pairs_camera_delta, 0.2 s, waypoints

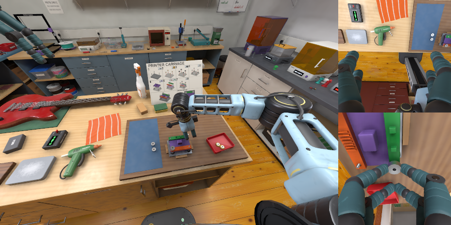R 107 110 589, 29 65 70, -12 -71 70, 15, tips 19 -16 130, 19 15 130, -19 6 127, -19 -5 128. L -372 -132 267, 0 71 71, 98 -12 12, 112, tips 19 66 131, 19 -66 131, -19 -66 131, -19 66 131. Base. Head -10 45. Camera 1448, 0 -70 -71

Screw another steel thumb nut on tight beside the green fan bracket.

R: position x=-8 y=+10 z=-11 rotation rx=+0.0 ry=+43.4 rz=+43.7 grip=-14 thumb thumb_x=+0 thumb_y=+14 thumb_z=-6 index index_x=+0 index_y=-19 index_z=-9 middle middle_x=+0 middle_y=-11 middle_z=-6 ring ring_x=+0 ring_y=+12 ring_z=-6 | L: position x=+0 y=+0 z=+0 rotation rx=+0.1 ry=+0.0 rz=+0.0 | base forward=+0 left=+0 turn_left=+0.0 | head pan=+0.0 tilt=-0.4
